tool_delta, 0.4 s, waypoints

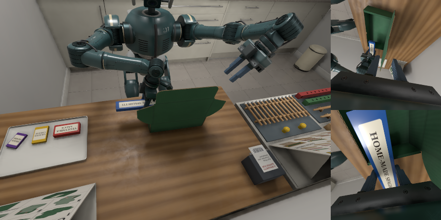R -43 597 521, -23 97 -6, 21 -1 -98, 50. L 282 358 482, -53 84 -10, 22 2 -98, 35. Base. Camera 712, 8 77 63, 99 -10 0

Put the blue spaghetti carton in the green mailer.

R654498467501501500492 L500500500
